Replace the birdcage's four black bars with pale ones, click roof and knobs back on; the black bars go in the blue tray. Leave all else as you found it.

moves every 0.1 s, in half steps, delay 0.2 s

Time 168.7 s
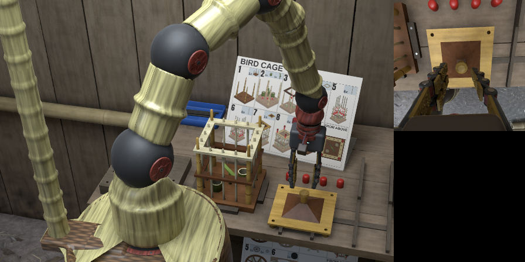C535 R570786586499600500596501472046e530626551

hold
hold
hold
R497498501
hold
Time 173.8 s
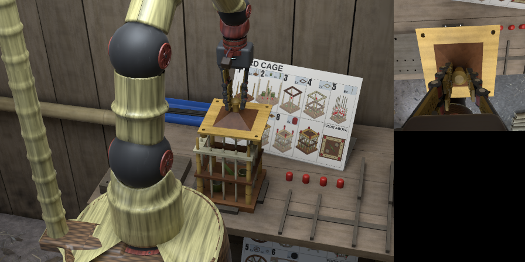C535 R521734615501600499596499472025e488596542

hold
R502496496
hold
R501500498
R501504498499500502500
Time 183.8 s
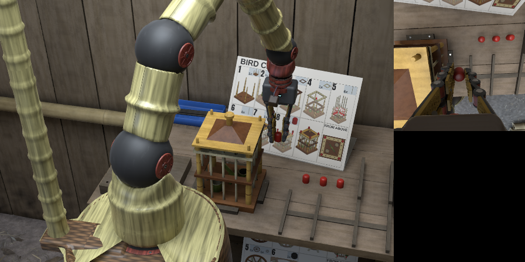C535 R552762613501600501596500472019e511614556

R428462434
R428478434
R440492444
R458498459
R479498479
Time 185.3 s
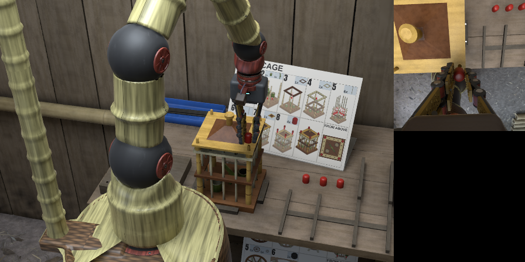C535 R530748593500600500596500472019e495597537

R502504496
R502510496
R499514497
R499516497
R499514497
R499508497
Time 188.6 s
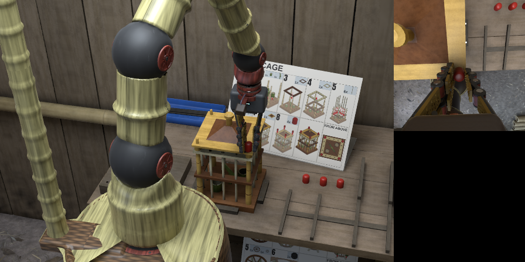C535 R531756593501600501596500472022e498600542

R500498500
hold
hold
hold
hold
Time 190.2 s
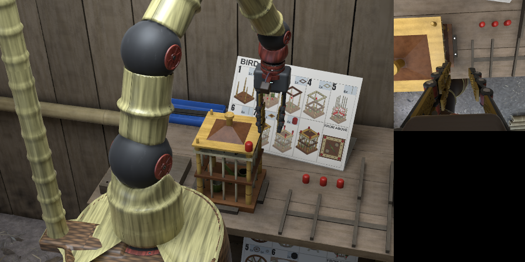C535 R548748604500600500596500472037e505603546

R541586525
R541590525
R543590526
R543590526
R540588526
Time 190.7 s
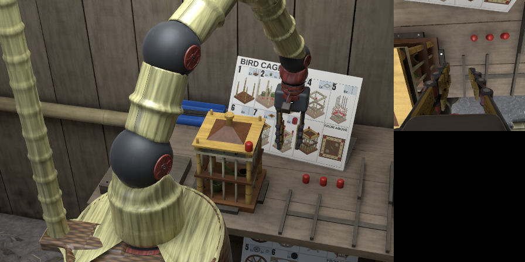C535 R562771612499600499596501472037e520622559

R540588524
R538584523
R530568517
R521546512
R510520507
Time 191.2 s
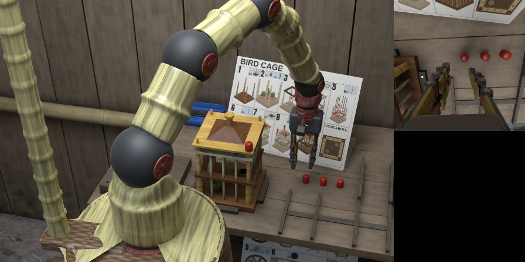C535 R575795619499600499596501472037e531645569

R500504500
hold
hold
hold
hold
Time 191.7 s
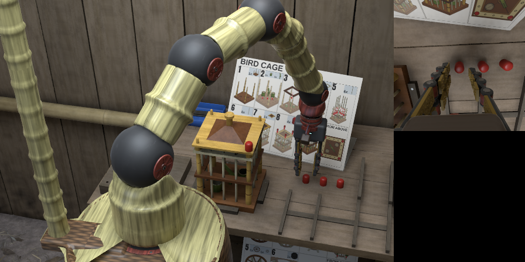C535 R578802621500600500596500472037e534651571

hold
R497496501
R497496501
hold
hold
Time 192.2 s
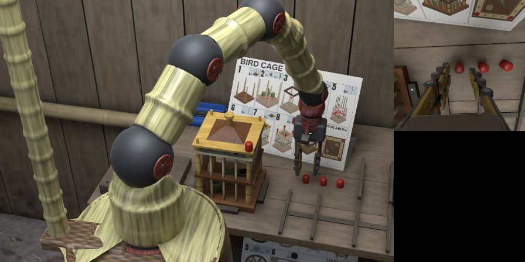C535 R578802621500600500596500472037e534651571

R498514499
R498532499
R499540497
R498532499
R497518496
hold
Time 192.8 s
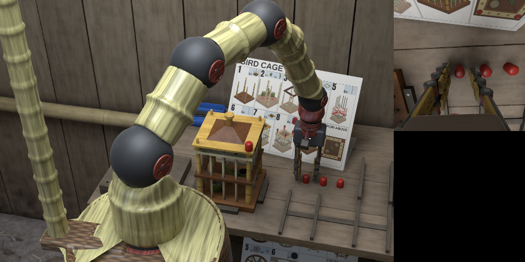C535 R578808622500600500596500472037e535656572

hold
R498496499500500500464
hold
hold
hold
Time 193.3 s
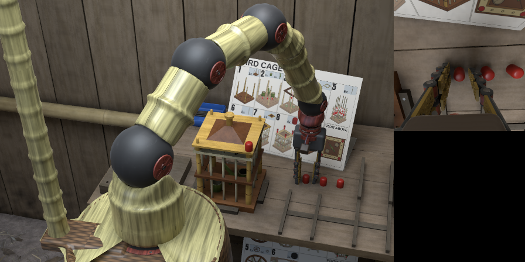C535 R578811621500600500596500472037e535658573

hold
hold
hold
hold
R496494498
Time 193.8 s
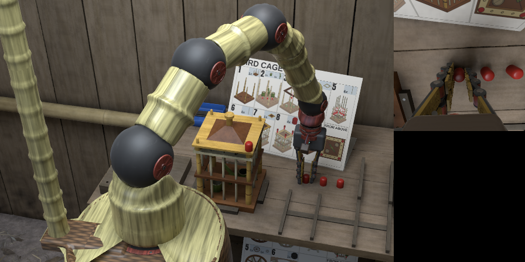C535 R578811622500600500596500472020e535658573

R496476498
R496452498
R490422502
R479406501
R469398505
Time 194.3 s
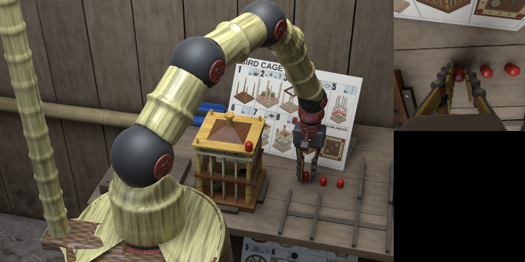C535 R578807622500600500596500472020e534654572

R460398505
R456398508
R454398508
R454398508
R454398508
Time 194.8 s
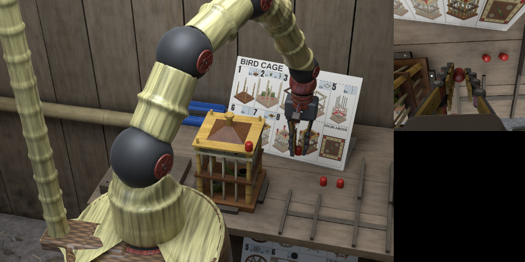C535 R570781623501600501596500472020e525634567

R452400508
R445406509
R429422512
R420442514
R427468513
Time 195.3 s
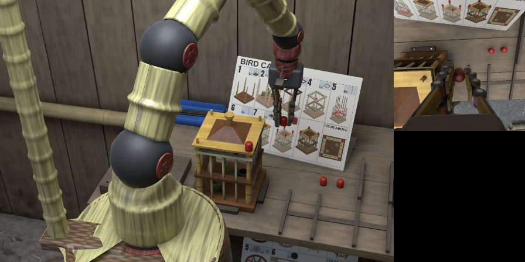C535 R557755626500600501596500472020e512616560

R442488509
R469498505
R489498499
hold
hold
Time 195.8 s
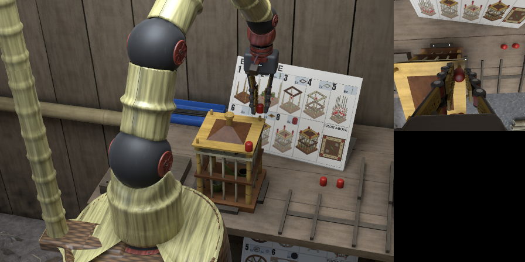C535 R541748629500600500596500472020e503610559

R499496497
hold
R500500500
R503504499
R503508499
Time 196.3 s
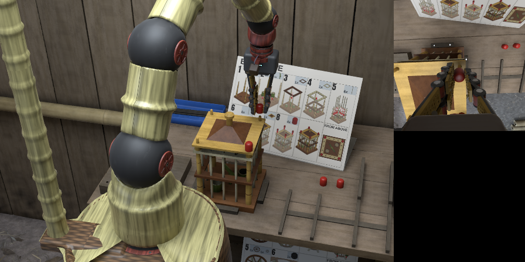C535 R541748629500600500596500472020e503610559

R503512499
R501516498
R499516497
R496510498
R499504497
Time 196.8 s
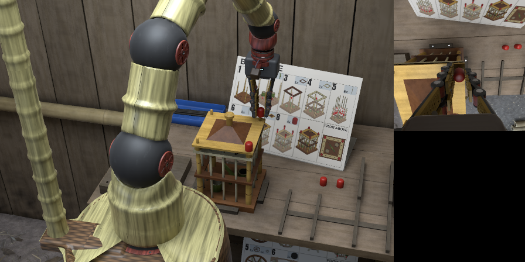C535 R542752629499600500596500472020e504612560

hold
hold
hold
R501506498
R499516497
R501522498
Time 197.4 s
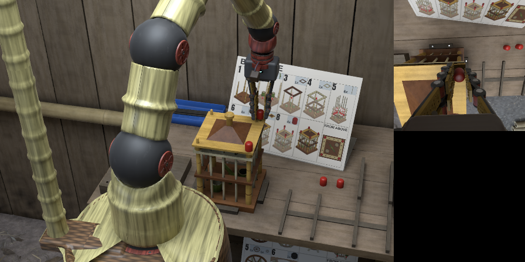C535 R542753629500600500596500472020e504613561

R501520498
R501516498
hold
R501510498
R501502498
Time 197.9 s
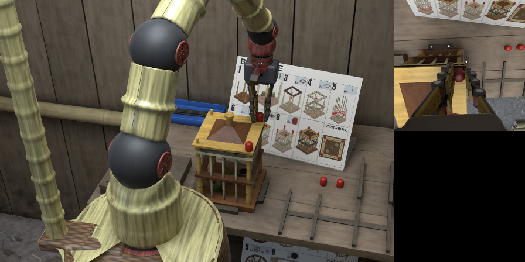C535 R542756629500600500596500472019e505615562

R501494498
R501488498
hold
hold
hold
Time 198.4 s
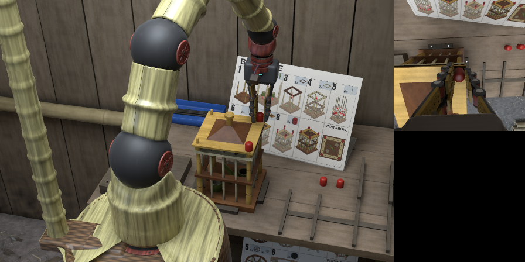C535 R542756629500600500596500472019e505614562

hold
hold
R501490498500500500516
R501494498
Re505500512
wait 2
R499498497500500500500
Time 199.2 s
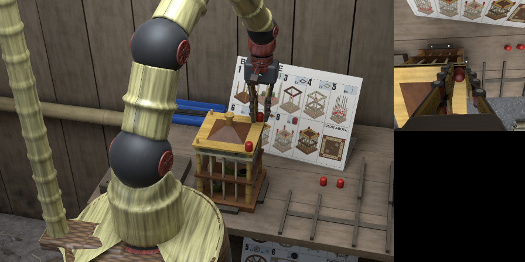C535 R542756629500600500596500472022e505614562

R498498499
hold
hold
hold
hold
hold
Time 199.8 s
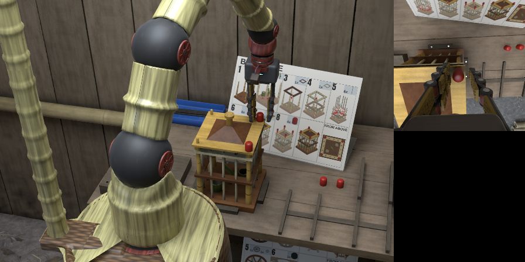C535 R542756629500600500596500472036e505614562

R498496495
hold
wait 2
R498476499
R501456498
R511444496
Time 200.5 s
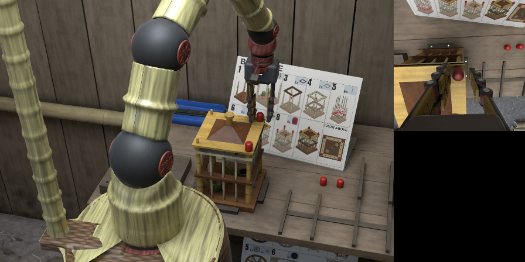C535 R542756629500600500596500472036e505614562

R524450492
R554476486
R581506480
R587544478
R580568481
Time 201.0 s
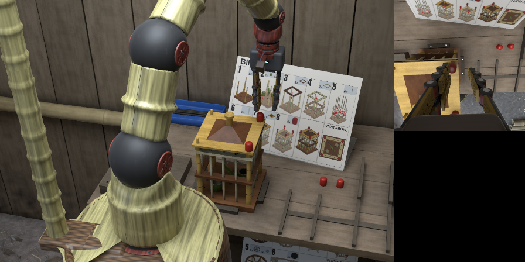C535 R548745628500600500596500472036e505610557

R566586483
R557590483
R553594483
R553594483
R553594483
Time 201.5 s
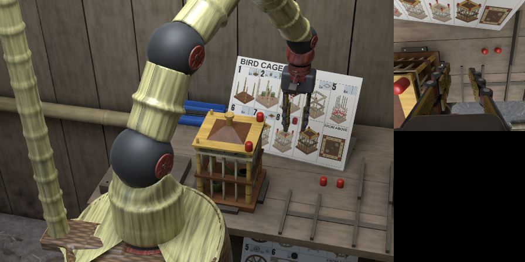C535 R568764623499600499596501472036e521623562

R554594486
R554594486
R551590487
R539572488
R526550493
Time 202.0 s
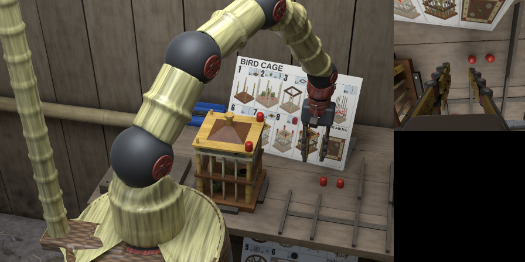C535 R583790619499600499596501472036e535644567

R512524495
hold
hold
hold
hold
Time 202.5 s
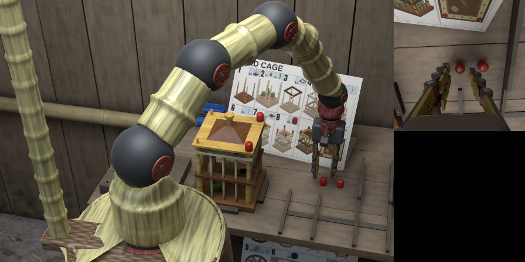C535 R590802617500600500596500472036e540655567

hold
R499496502
hold
hold
hold
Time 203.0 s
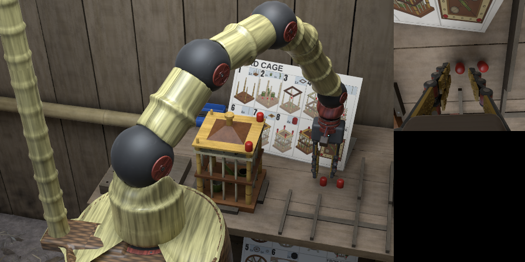C535 R590802618500600500596500472036e540655567

R499514497
R500530496
R500540496
R500534500
R498518499
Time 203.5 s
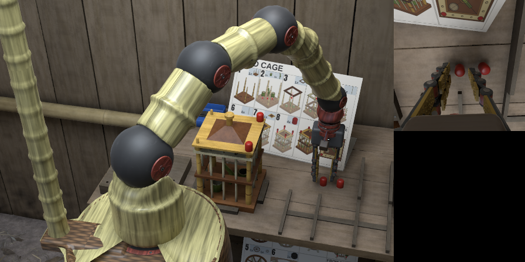C535 R591807618500600500596500472036e541658568

hold
hold
R496496498500500500464
hold
hold
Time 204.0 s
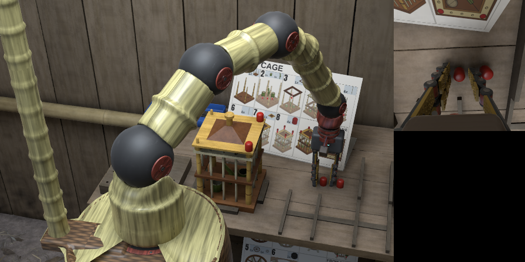C535 R591811618500600500596500472036e542662569

hold
hold
hold
hold
hold
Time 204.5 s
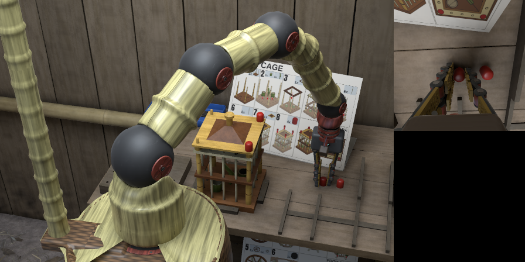C535 R591811618500600500596500472020e542662569

hold
hold
R499494497
R499476497
R496452498
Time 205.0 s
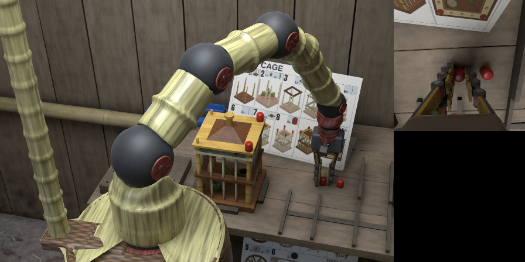C535 R591811618500600500596500472020e542662569

R486426502
R471410504500500500500
R458400508
R449400509
R444404510
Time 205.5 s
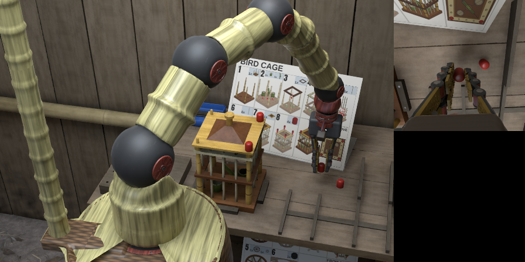C535 R587795619501600501596499472020e538650567

R443406512
R440406513
R438406514
R438408514
R436410513
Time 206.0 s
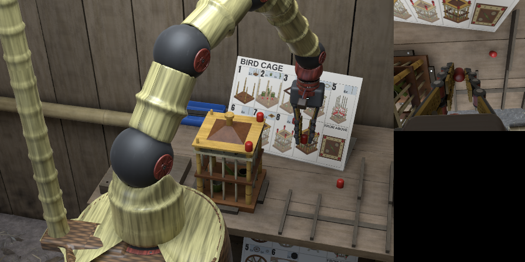C535 R573770622501600501596499472020e525629563

R430414515
R425420517
R413438520
R402456523
R395480524
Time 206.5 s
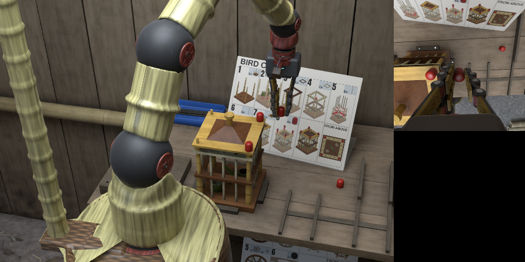C535 R555748627501600501596499472020e510613558

R393496523
R393506523
R393508523
R396510522
R400510522
